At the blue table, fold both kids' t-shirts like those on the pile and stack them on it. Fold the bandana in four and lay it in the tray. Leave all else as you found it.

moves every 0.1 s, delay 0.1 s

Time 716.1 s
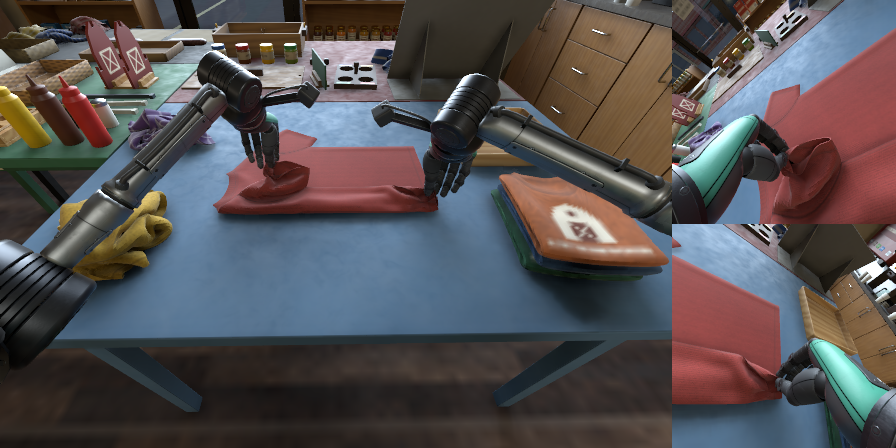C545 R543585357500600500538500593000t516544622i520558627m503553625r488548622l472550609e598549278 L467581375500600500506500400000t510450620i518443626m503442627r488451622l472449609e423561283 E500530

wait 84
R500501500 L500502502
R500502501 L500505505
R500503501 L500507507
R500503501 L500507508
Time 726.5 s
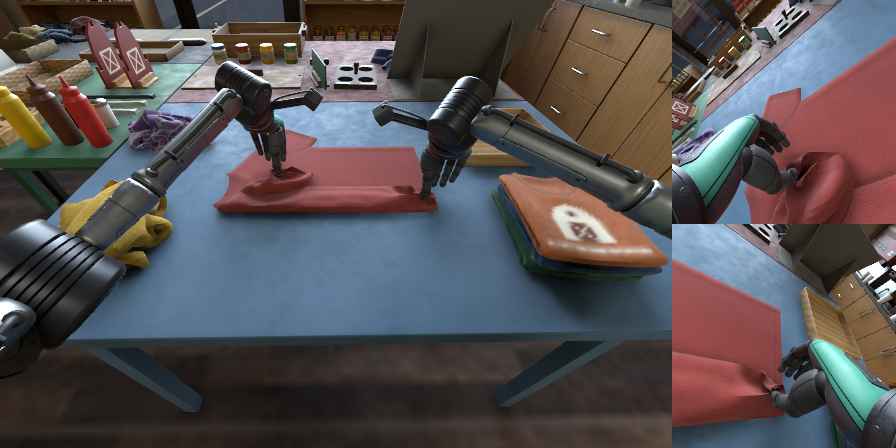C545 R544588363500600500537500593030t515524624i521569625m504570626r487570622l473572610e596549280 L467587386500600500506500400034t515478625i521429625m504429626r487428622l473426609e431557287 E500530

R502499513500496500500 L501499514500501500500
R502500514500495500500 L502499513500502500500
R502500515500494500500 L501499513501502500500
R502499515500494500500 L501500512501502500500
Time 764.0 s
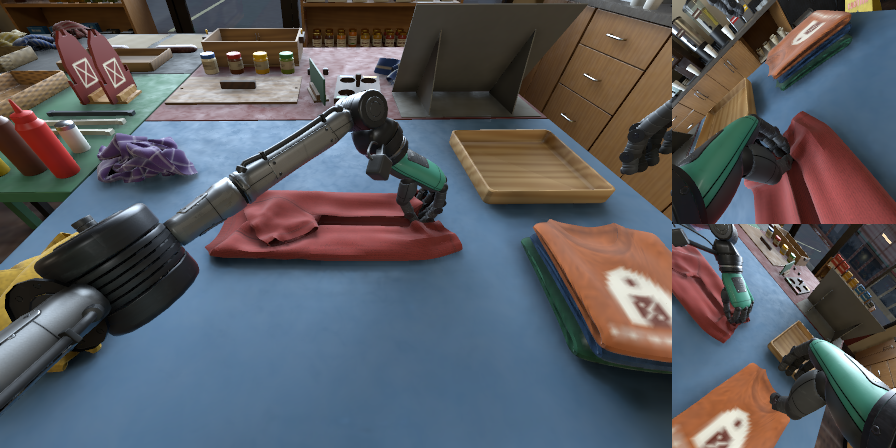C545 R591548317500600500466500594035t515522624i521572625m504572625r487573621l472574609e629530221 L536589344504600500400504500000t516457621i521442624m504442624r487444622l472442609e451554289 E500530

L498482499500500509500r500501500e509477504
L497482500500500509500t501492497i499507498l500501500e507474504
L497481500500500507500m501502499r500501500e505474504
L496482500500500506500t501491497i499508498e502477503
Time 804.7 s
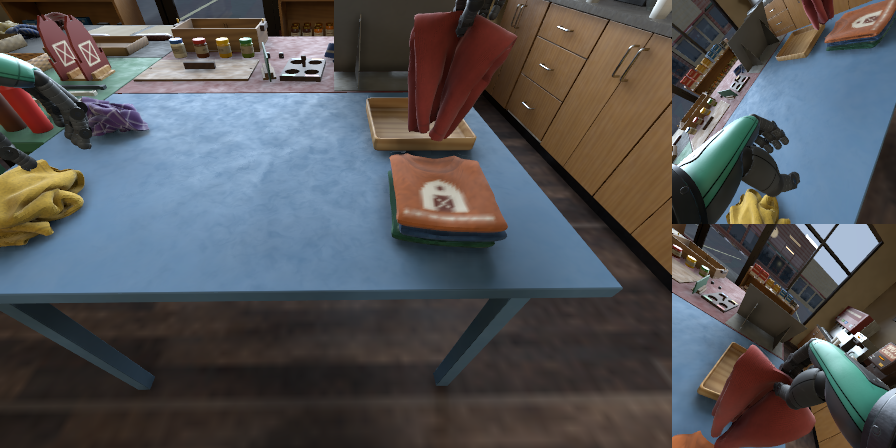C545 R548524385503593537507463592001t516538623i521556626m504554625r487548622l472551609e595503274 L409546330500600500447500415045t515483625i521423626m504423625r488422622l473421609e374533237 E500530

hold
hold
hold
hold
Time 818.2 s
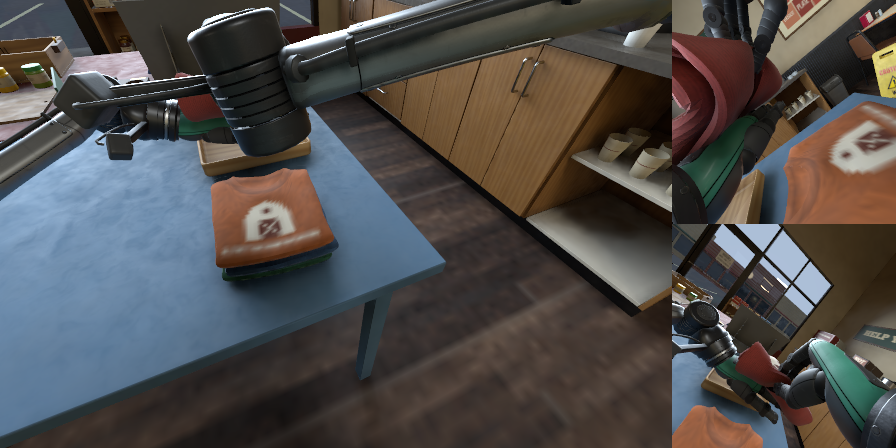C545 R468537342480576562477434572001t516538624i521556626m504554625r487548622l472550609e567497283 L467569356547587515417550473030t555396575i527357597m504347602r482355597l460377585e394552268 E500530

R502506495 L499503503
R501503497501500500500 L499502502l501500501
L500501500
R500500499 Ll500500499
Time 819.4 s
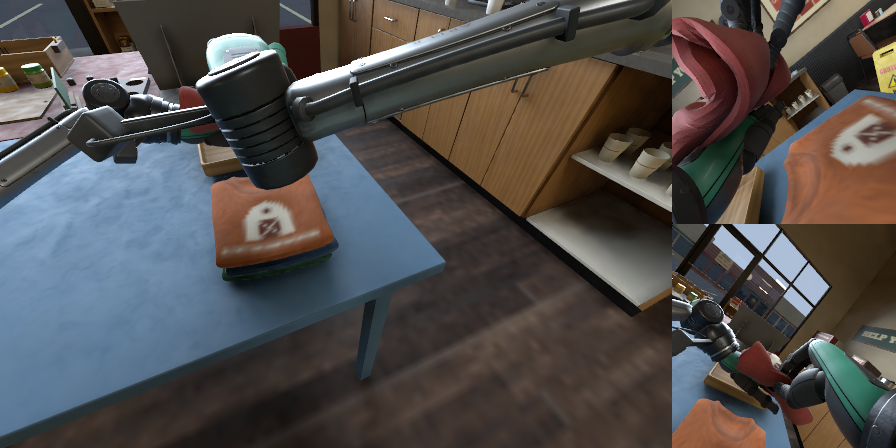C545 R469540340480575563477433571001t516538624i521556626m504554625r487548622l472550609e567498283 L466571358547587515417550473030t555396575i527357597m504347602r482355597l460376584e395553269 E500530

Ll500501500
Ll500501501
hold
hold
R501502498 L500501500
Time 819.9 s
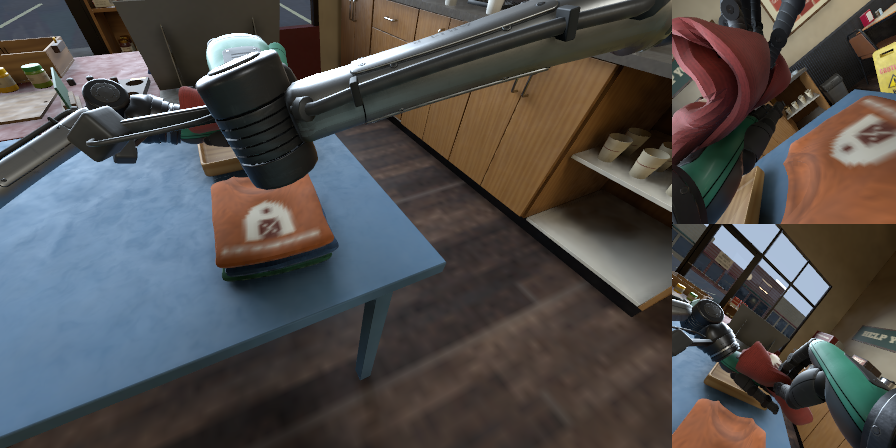C545 R469540340480575563477433571001t516538624i521556626m504554625r487548622l472550609e567498283 L466571358547587515417550473030t555396575i527357597m504347602r482355597l460377585e395553269 E500530

R501505497501500501500 L500502500
R502508496 L500504500
R502509495 L500506501
R502510494501500500500 L500507501
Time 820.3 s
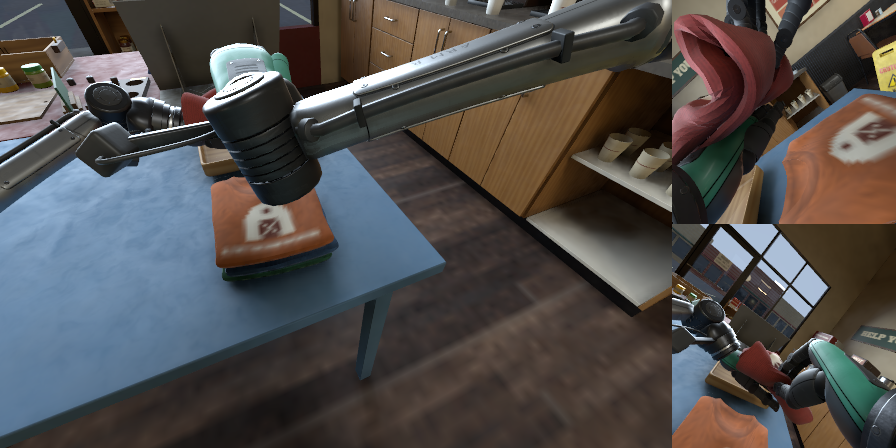C545 R469542338479574564478433570001t516538624i521556626m504554625r487548622l472550609e568499284 L466573358547587515417550473030t555396575i527357597m504347602r482355597l460377585e395553269 E500530

R502511493 L500507501
R502513492501500500500e499503502 L499508502
R502514492e499503502 L499509502
R503514493501500500500e500503502 L499509502
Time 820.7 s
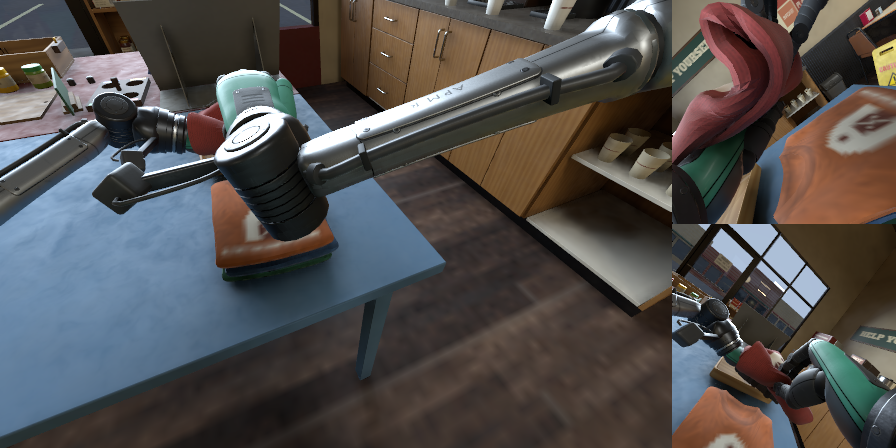C545 R470547336479573565478432569001t516538624i521556626m504554625r487548622l472550609e568501285 L466576359547587515417550473030t555396575i527357597m504347602r482355597l460377585e396555269 E500530

R503515492501500500500e499506503 L499510503
R503513492e499506503 L499509503
R503514492501500500500e498506503 L499509503
R502512492e497503502 L499507503
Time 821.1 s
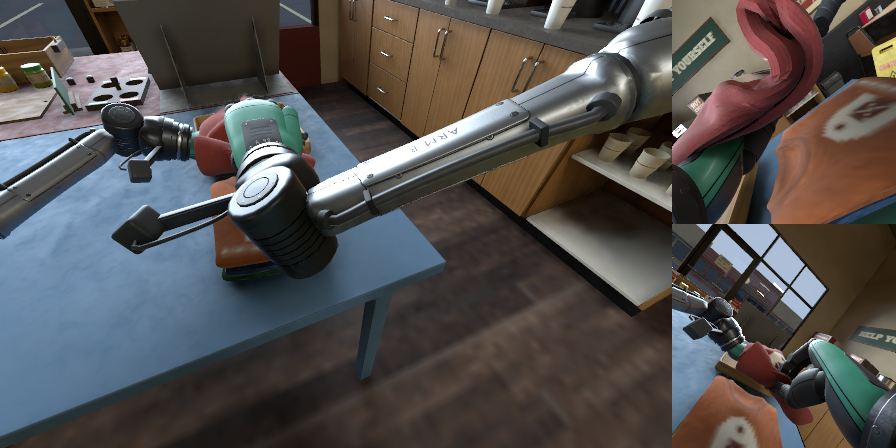C546 R472553332479572566478431568001t516538624i521556626m504554625r487548622l472550609e567503286 L465580360547587515417550473030t555396575i527357597m504347602r482355597l460377585e397556269 E500530

R502513492 L499508503
R502512493501500500500 L498508503
R502510494 L498507504
R502509494 L499506504
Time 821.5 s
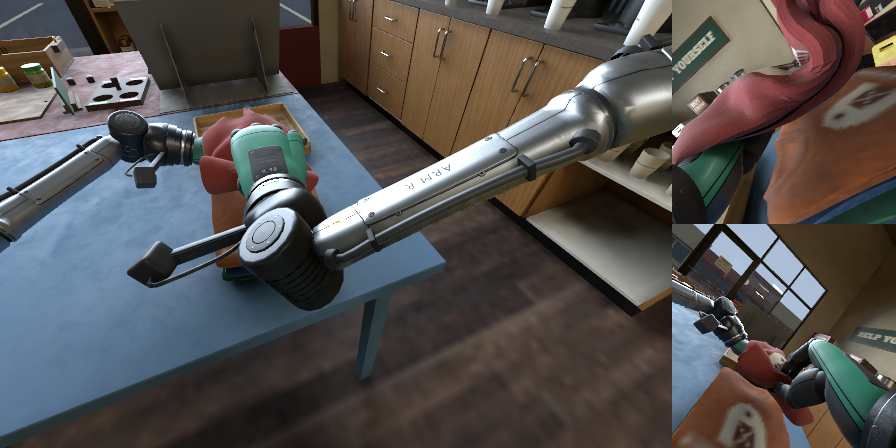C546 R472559330479571567478429567001t516539624i521556626m504554625r487548622l472550609e566505287 L465584361547587515417550473030t555396575i527357597m504347602r482355597l460377585e399557270 E500530

R502510494 L499506504500499500500
R502510494501500501500 L498506505
R503509494 L497506506500499500500
R502509495e497503501 L497506507500499500500
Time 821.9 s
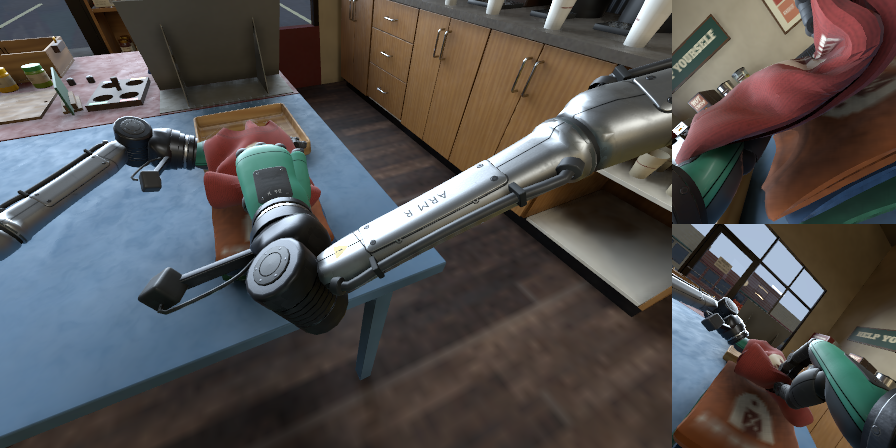C545 R473563327478570568478429567001t516539624i521556626m504554625r487548622l472550609e565508288 L464587364547587516418550472030t555396575i527357597m504347602r482355597l460377585e401558271 E500530

R502509495e498501501 L496506508500498500500
R502508494 L496505508500498500500
R502508494 L496505507500498500500
R501507495 L496504508501498500500
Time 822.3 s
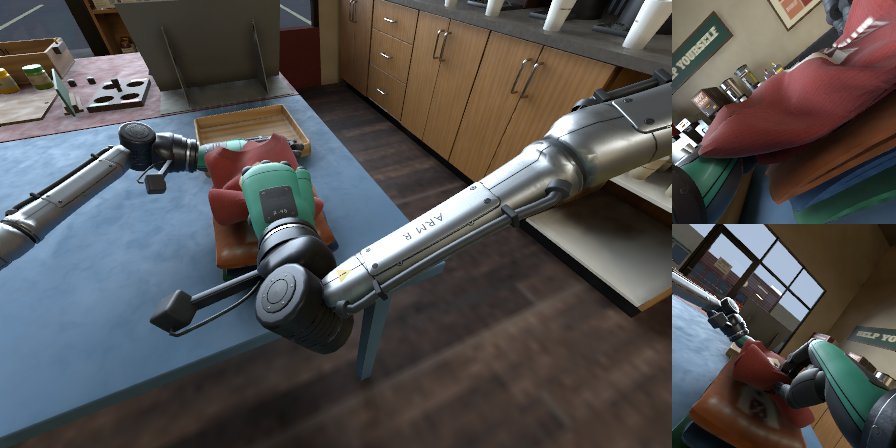C545 R474567325478570568478429567001t516539624i521556626m504554625r487548622l472550609e564509289 L462590367547587516419550471030t555396575i527357597m504347602r482355597l460377585e403559273 E500530

R501506496501500500500e500510503 L495504508500497500500
R501505497e505513504 L496503508
R502504497e506512503 L496503507500498500500
R501503497 L496501507501497500500
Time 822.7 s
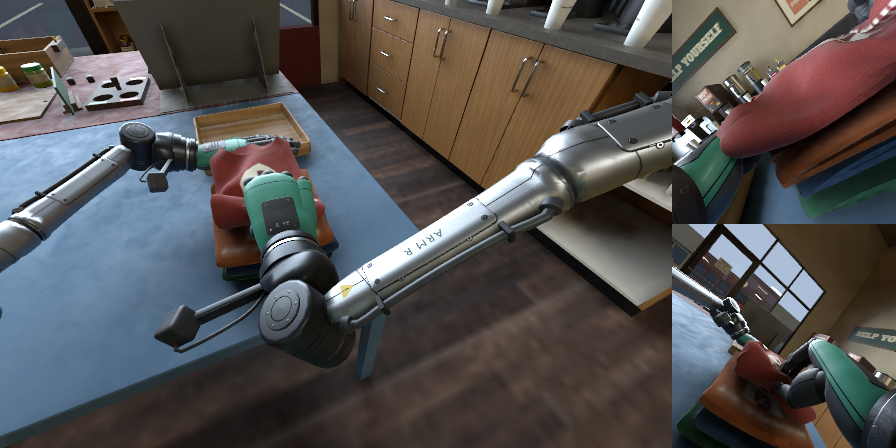C546 R475569323478570568478428566001t516539624i521556626m504554625r487548622l472550609e565513290 L461591370547587518420550468030t555396575i527357597m504347602r482355597l460377585e405559275 E500530

R501502497 L495500507501497500500
R501503497 L494502507500497500500
R501502498 L493501508500497500500
R501502499 L493501508500496500500
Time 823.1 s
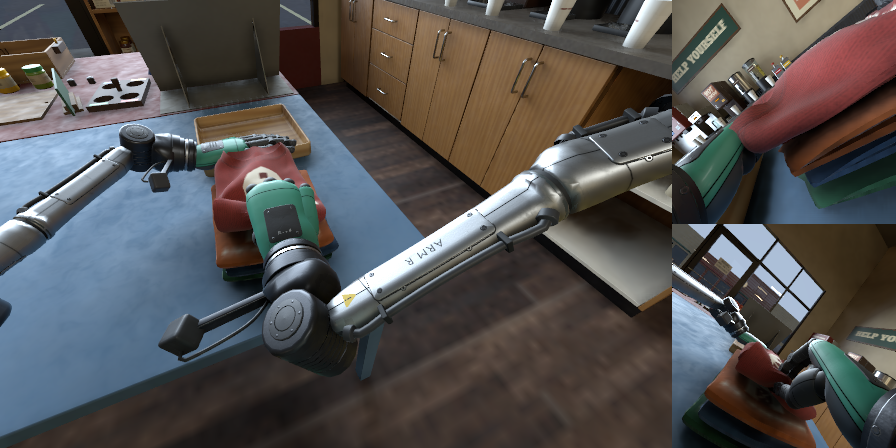C545 R475571323478569568479428566001t516539624i521556626m504554625r487548622l472550609e565515291 L458592374546586520421550465030t555396575i527357597m504347602r482355597l460377585e407559276 E500530

R500502498 L493500507500496500500
R500502498 L493500506500496501500
R501501498 L493500506500496501500
R501501499 L493501505500496500500
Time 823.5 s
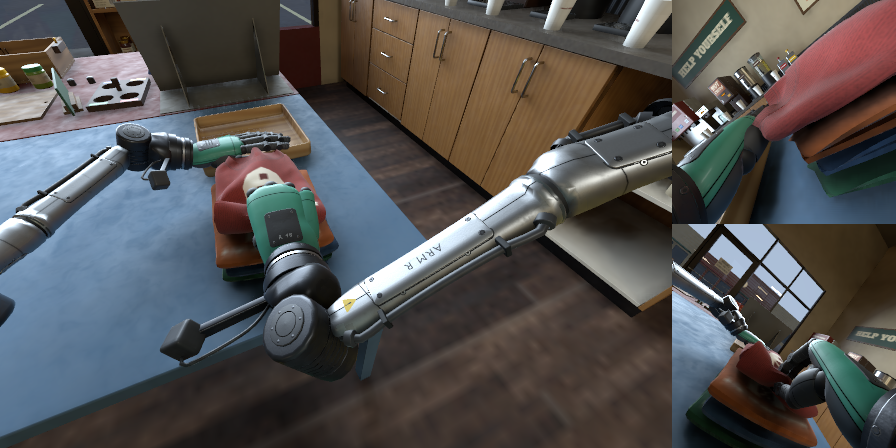C545 R475572322478569568478428566001t516539624i521556626m504554625r487548622l472550609e565516291 L455592377544587523423550460030t555396575i527357597m504347602r482355597l460377585e407559276 E500530

R501501499 L494501505500497500500
L496500504500498500500
R500500499 L498499503501498500500
hold
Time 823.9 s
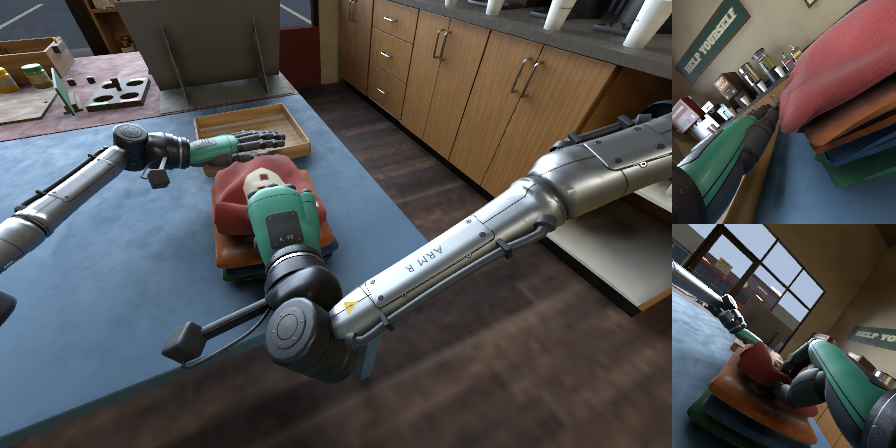C545 R476572322478569568478428566001t516539624i521556626m504554625r487548622l472550609e565516291 L453593379544587524425550457030t555396575i527357597m504347602r482355597l460377585e408558277 E500530

L499500499
hold
hold
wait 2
R501500497
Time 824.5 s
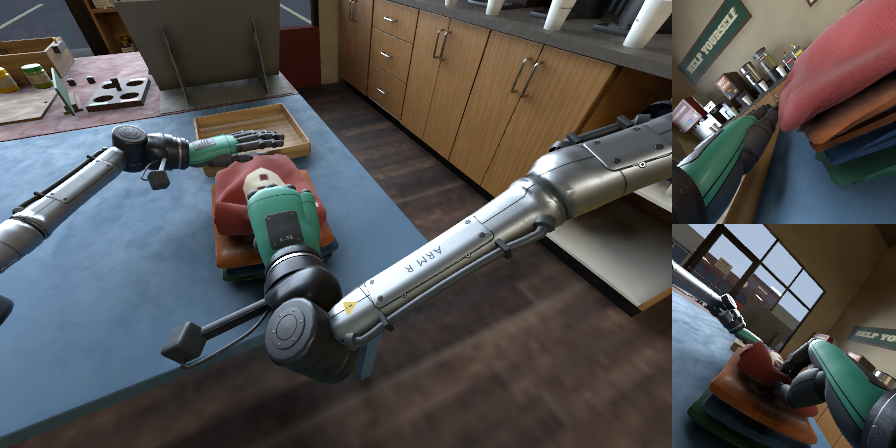C545 R475572322478569568478428566001t516539624i521556626m504554625r487548622l472550609e565516291 L452593379543587525425550457030t555396575i527357597m504347602r482355597l460377585e407559276 E500530

R502500495499500500500 L500499500
R503500493498500499500 L499498500
R502500493497500499500
R502499494496500499500 L498497499
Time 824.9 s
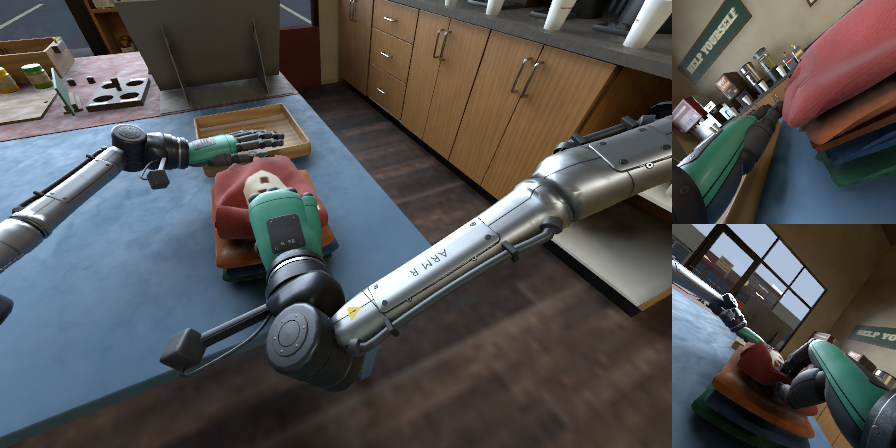C545 R476572320478571567478430567001t516538624i521556626m504554625r487548622l472550609e566516291 L452592379543587525425550457030t555396575i527357597m504347602r482355597l460377585e407559276 E500530

R502499495495500499500m500497499
R501499497494500498500t500505498i499496498m500502500r500506500l499506501e504494498 L499497499
R500499499492500497500t499493500i500507499m500511500r500513501l498514501 L499497499
R500498499490500497500t499485501i500517500m500515500r499521500l499520501 L498496499
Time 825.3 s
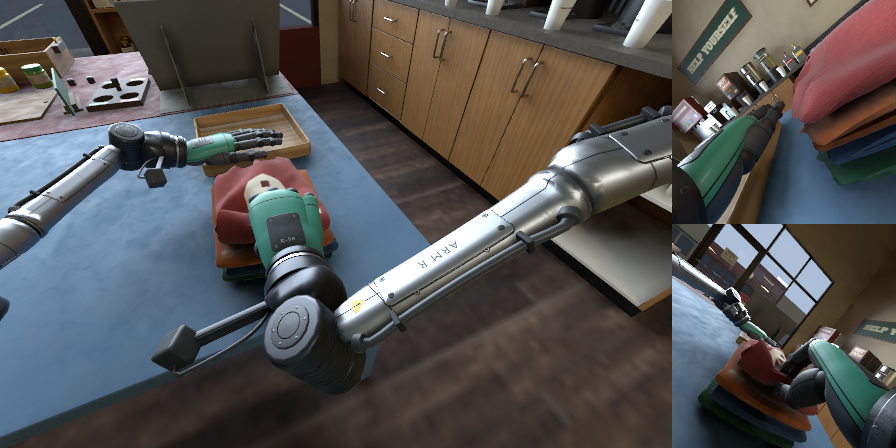C545 R477572318480577561476436573003t516538624i521556626m504555625r487551622l472553609e567515290 L452591379543587525425550457030t555396575i527357597m504347602r482355597l460377585e406558276 E500530

R500498500488500496500t499483501i500516499m500514500r501515500l501516500 L498496499
R500497500487500496500m500509501r501508499l501509499 L499495499
R500496500487500496500t500495500i500503499r501506499l501506499e507490496 L499494498
R500495500487500496500 L499493497e494495499
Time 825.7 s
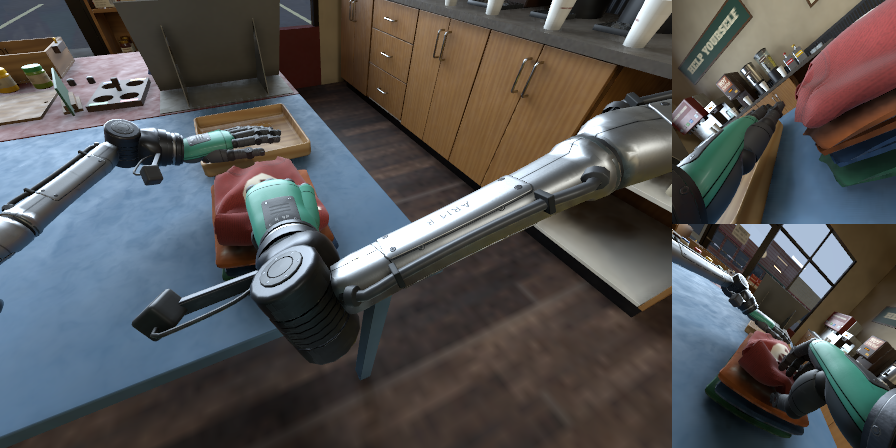C545 R477572317485587547473451583035t515522624i521573625m504571625r488568622l472571609e570513289 L451590379543587525425550457030t555396575i527357597m504347602r482355597l460377585e406558276 E500530

R500496500487500496500 L498492497499501500500
R500496500487500496500 L499490497
R501497499488500496500 L499490496500501501500
R501497498490500497500 L499488496500501501500
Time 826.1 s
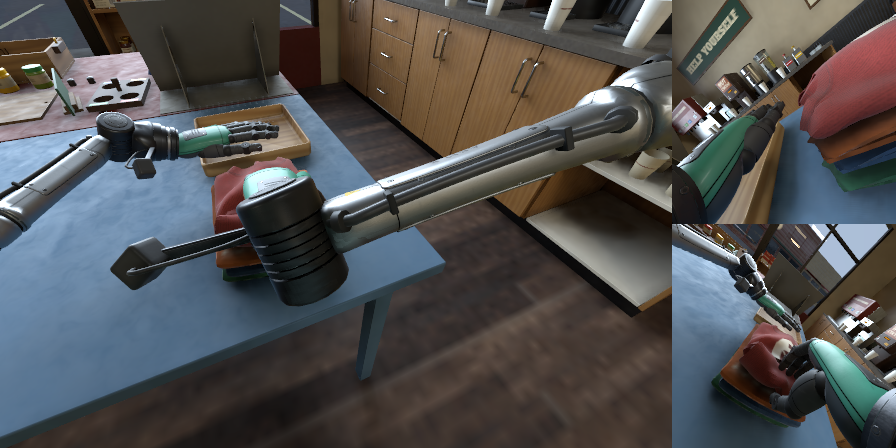C545 R477571316491596527470471591036t515521624i521573625m504572626r488573621l472574609e572509288 L450586377543587524424550457030t555396575i527357597m504347602r482355597l460377585e403556275 E500530

R501498497492500497500 L499487495
R501499495493500498500 L500487495500501500500
R501499493494500498500 L499487495500502501500
R502500491494500498500 L499487495
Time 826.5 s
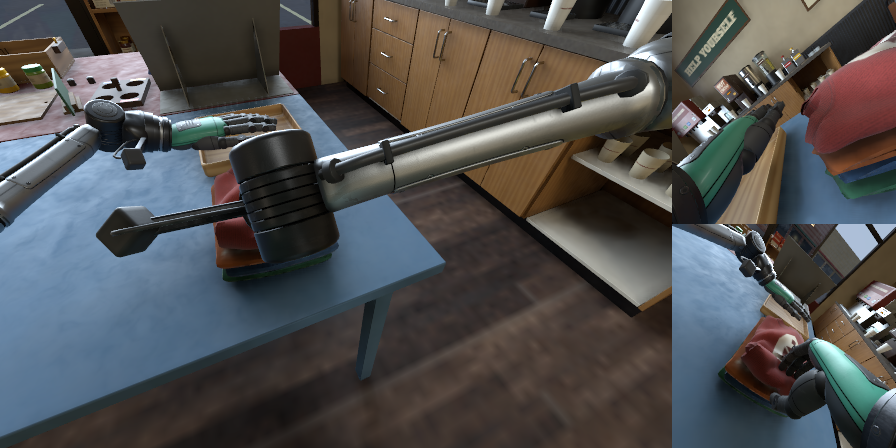C545 R478571315494598518470481593036t515521624i521573625m504572626r488573621l472574609e573509287 L450581375543587524424549458030t555396575i527357597m504347602r482355597l460377585e401554274 E500530

R504500488495499498500 L500487494499501500500
R505500486496500499500e503497499 L500488494499501500500
R505500485496500499500e502496499 L500489494500502501500
R504500486496500499500e502497499 L501490494500502501500
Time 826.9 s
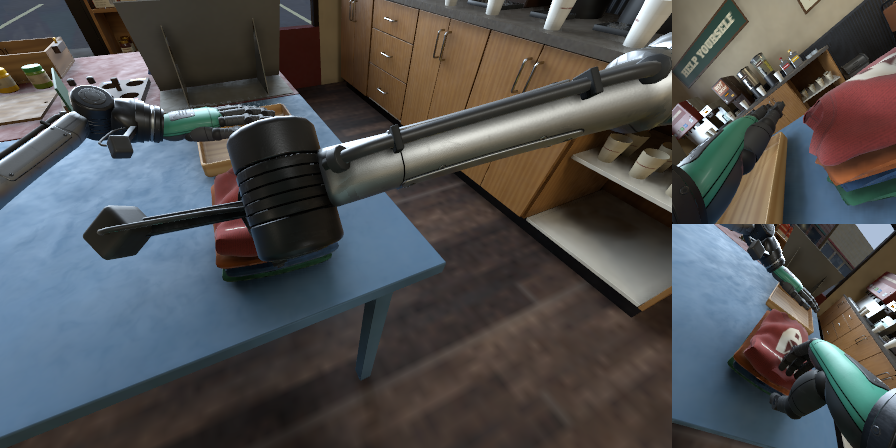C545 R479571309496599511469489594036t515521624i521573625m504572626r488573621l472574609e573509287 L450576373543588522422548459030t555396575i527357597m504347602r482355597l460377585e399552273 E500530

R504500487497500499500e502498499 L501491495
R503501490498500499500e501498499 L501493496499501500500e498497499
R503500492 L501494496500502501500e496498500
R503498496 L501496496500502501500e496498499
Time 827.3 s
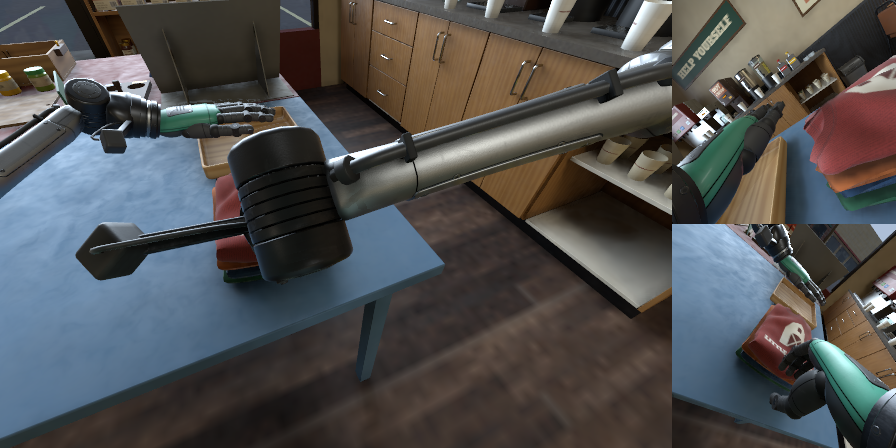C545 R481572304498600507469493595036t515521624i521573625m504572626r488573621l472574609e574508287 L450573371542588521421547461030t555396575i527357597m504347602r482355597l460377585e398551273 E500530

R503494499499499500500 L501495496
R505490500500498500500 L503495495499501500500
R507488500500497500500 L503497494499502500500
R509485501500496500500 L504497495
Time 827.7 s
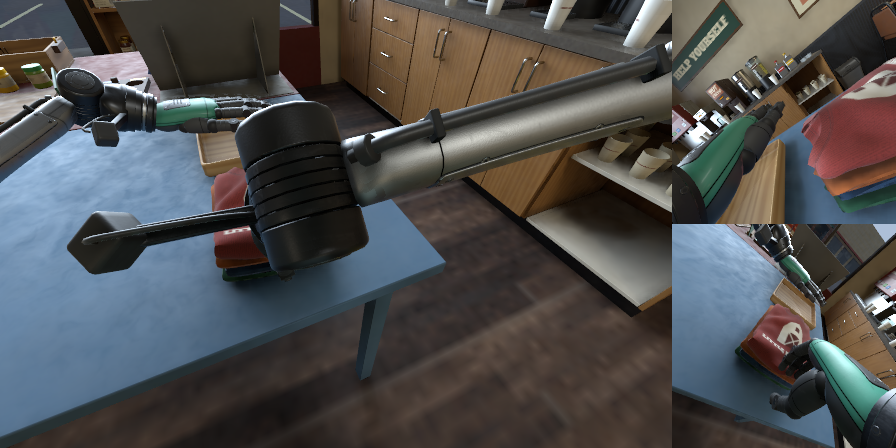C545 R483568303498600507467493594036t515521624i521573625m504572626r488573621l472574609e577507286 L451571369542589520420546462030t555396575i527357597m504347602r482355597l460377585e397549272 E500530

R510483502500496500500 L504497496500502501500
R512481503500495500500e518493489 L504497495500502501500
R513480503500495500500e518493488 L504497495
R514480503500495500500e519498489 L503497495500501500500
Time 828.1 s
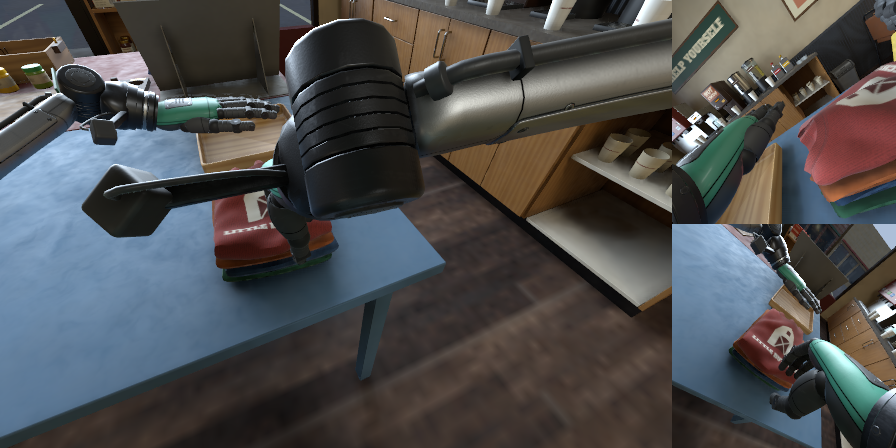C545 R487561305497600507461493592036t515521624i521573625m504572626r488573621l472574609e584505282 L453570367542589518418546464030t555396575i527357597m504347602r482355597l460377585e396549271 E500530

R515482504500495500500 L504498495500502501500
R515484505500495500500 L504498496500502501500
R515486505500496500500 L505498496499502500500
R517488506500496500500 L504498495499502500500
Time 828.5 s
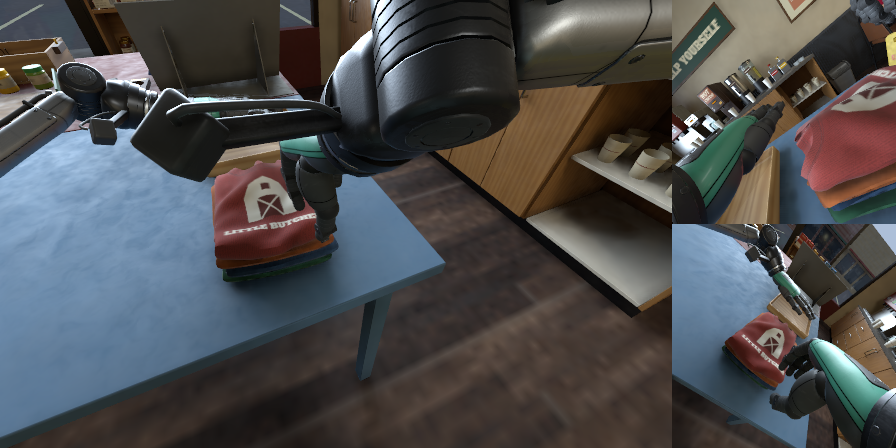C545 R494554307497600506454493589036t515521624i521573625m504572626r488573621l472574609e592505278 L454570365541589517417545466030t555396575i527357597m504347602r482355597l460377585e396549271 E500530

R519489508500495499500 L504497495
R523490511499495499500 L504498496500501501500
R525491512499495500500 L504499497500502501500
R526492513500495500500 L503499497
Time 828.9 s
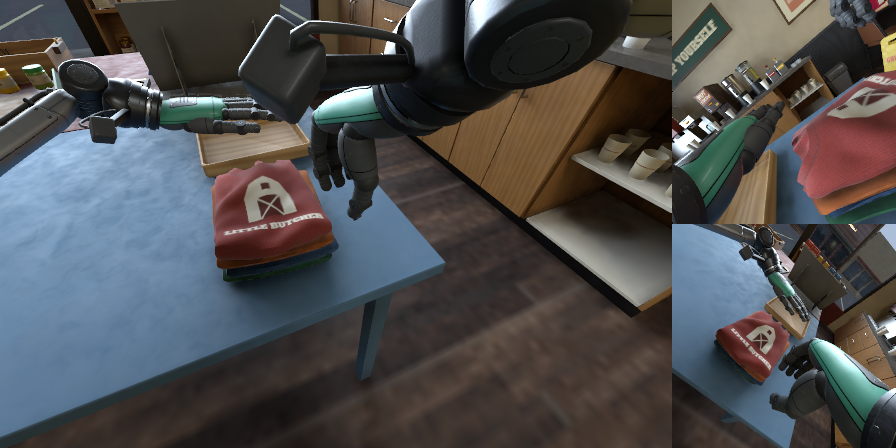C545 R502549311497600506448494585036t515521624i521573625m504572626r488573621l472574609e600508273 L456569364541590516416544467030t555396575i527357597m504347602r482355597l460377585e396549271 E500530

R524493512500496500500e518507485 L503498498500501500500
R520494510500497500500e513503487 L502499498
R515496508500498500500
R508497504 L500498499
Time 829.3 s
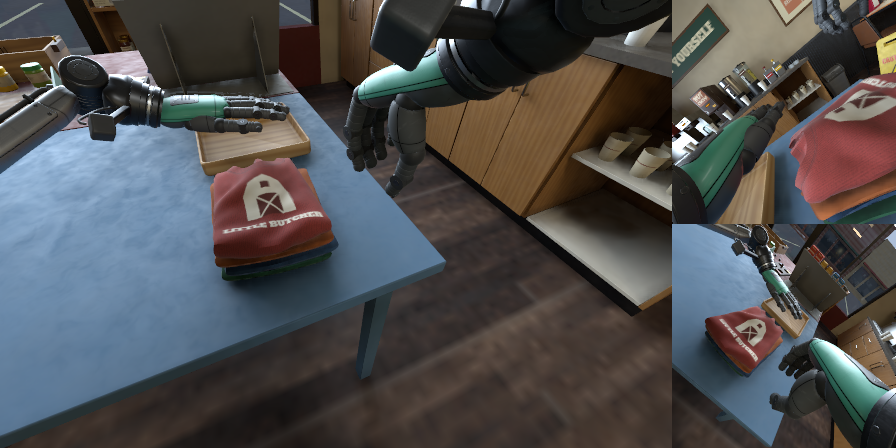C546 R512546315496600506443493582036t515521624i521573625m504572626r488573621l472574609e608511266 L457568362541590515416544469030t555396575i527357597m504347602r482355597l460377585e395549271 E500530

hold
R500499500
L500500500
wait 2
L504501494500501499500
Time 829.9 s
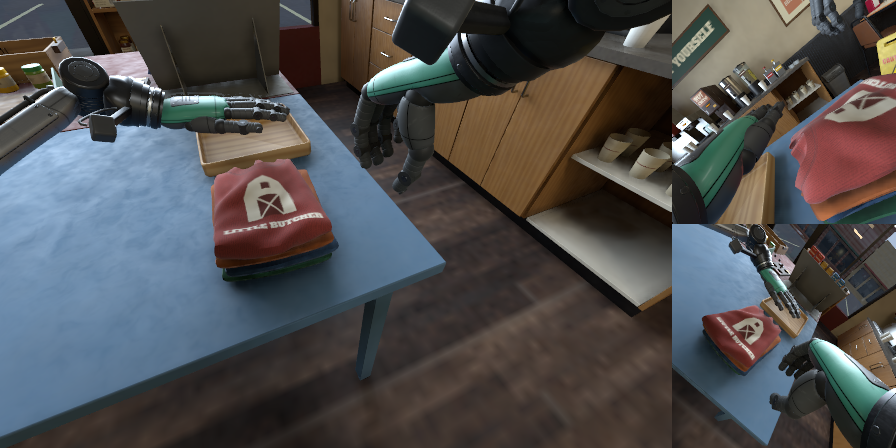C545 R513546316496600506443493582036t515521624i521573625m504572626r488573621l472574609e609511265 L457568362541590515416544469030t555396575i527357597m504347602r482355597l460377585e395549271 E500530

L508504488
L512506482501501498500
L514507480501502498500
L515508479501502498500
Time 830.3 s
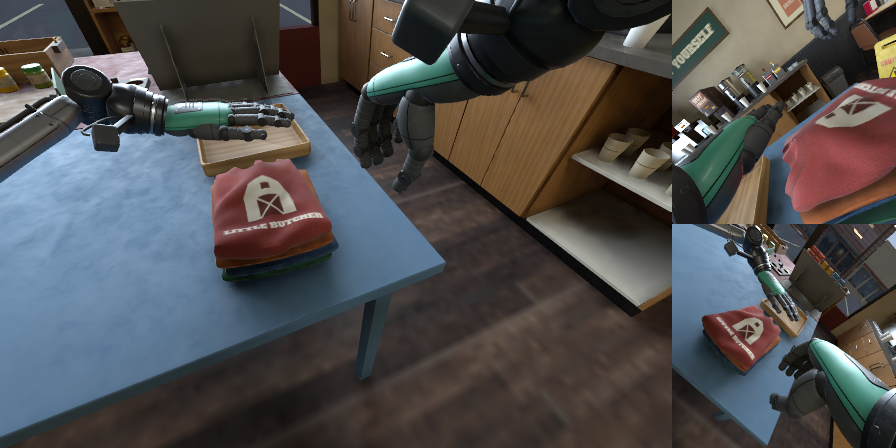C545 R513546316496600506443493582036t515521624i521573625m504572626r488573621l472574609e609511265 L460570358543589515416545470030t555396575i527357597m504347602r482355597l460377585e393550268 E500530

L514509480501502498500
L511510484500501498500
L508510489500501498500
L505510494e498501496
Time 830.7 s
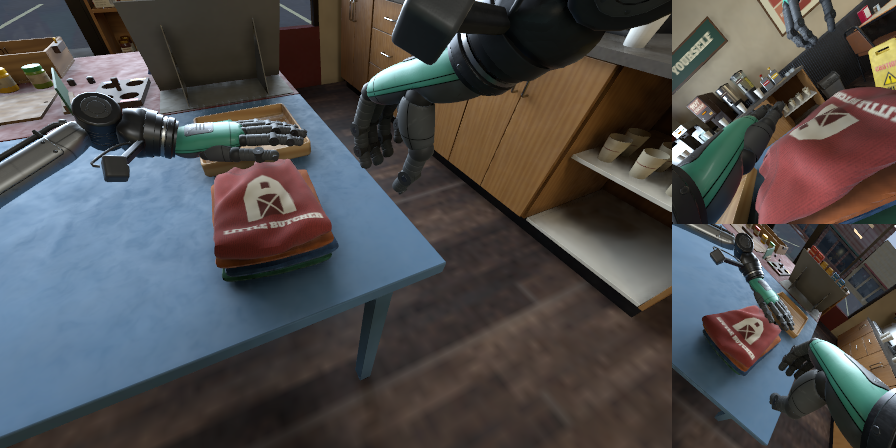C545 R513546316496600506443493582036t515521624i521573625m504572626r488573621l472574609e609511265 L466574350545588515417548472030t555396575i527357597m504347602r482355597l460377585e390553263 E500530

L502511497
R500500500500499500500 L501512499
L501514499
L501514499
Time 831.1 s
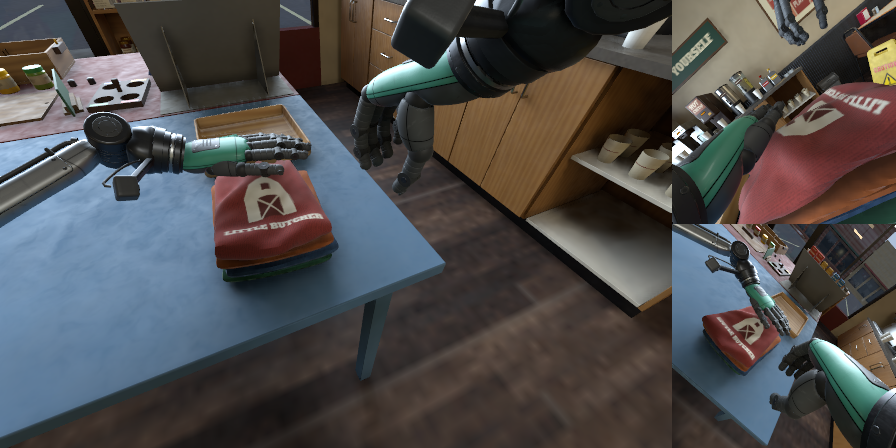C545 R513546316496600506443493582036t515521624i521573625m504572626r488573621l472574609e609512266 L468579349546587515417549473030t555396575i527357597m504347602r482355597l460377585e390555262 E500530

L501514499
L500514499
L500513500
L500512500
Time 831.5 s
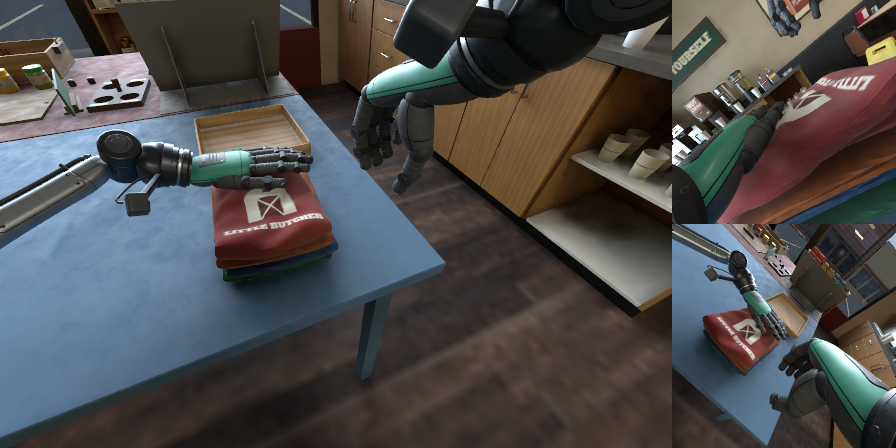C545 R513546316496600505442493581036t515521624i521573625m504572626r488573621l472574609e609512266 L468585348546587515417549473030t555396575i527357597m504347602r482355597l460377585e390557261 E500530

L501510500t500500499
L501507500
L500505499
L500504499
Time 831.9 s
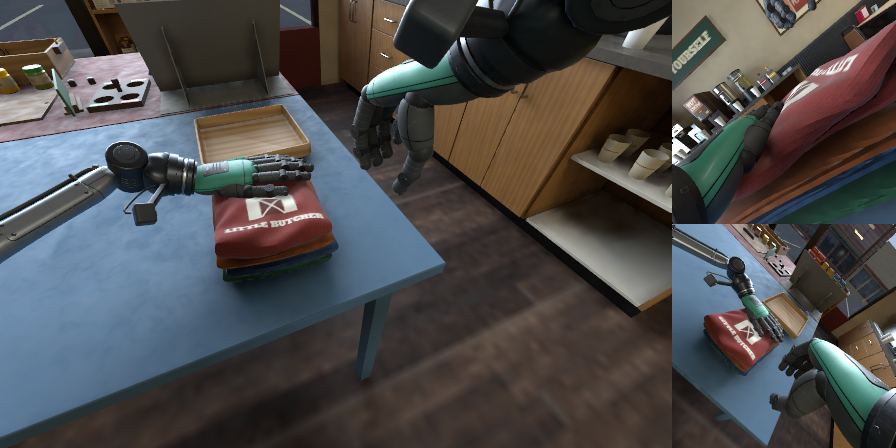C545 R513546316496600506442493581036t515521624i521573625m504572626r488573621l472574609e609512266 L468589349546587515417549473029t555396574i527357597m504347602r482355597l460377585e391559261 E500530

L500502499
L501497498t502501501
L502490495
L503481492t502501501
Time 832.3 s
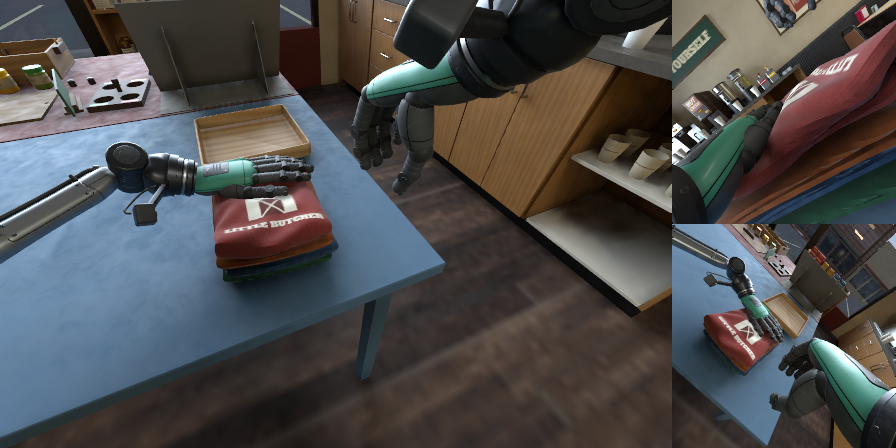C545 R513546316496600505442493582036t515521624i521573625m504572626r488573621l472574609e609512266 L468589348546587515417548473029t554396574i527357597m504347602r482355597l460377585e391559261 E500530

L503475490e491488496
L504477487
L505484485t499500500
L507491482
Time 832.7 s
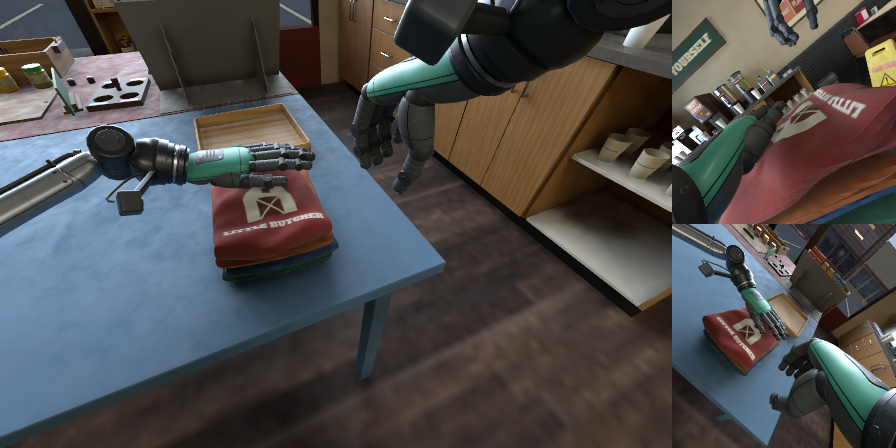C545 R513546316496600505442493581036t515521624i521573625m504572626r488573621l472574609e609512266 L470580344546587515417548473030t556397574i527357597m504347602r482355597l460377585e388554259 E500530

L508497478
L509501474
L509502472
L509503475
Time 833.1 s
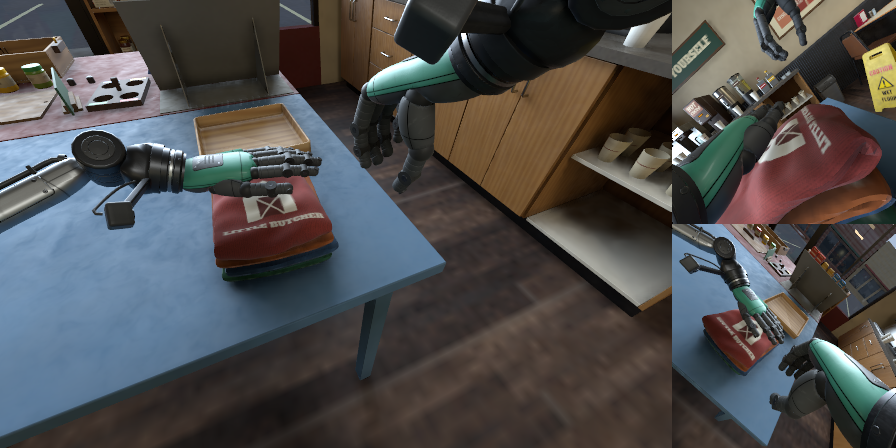C545 R513546316496600505442493581036t515521624i521573625m504572626r488573621l472574609e609511265 L473578335546587515417549473030t555396574i527357597m504347602r482355597l460377585e384553254 E500530

L507503482
L504505490
L501506496
L501509498
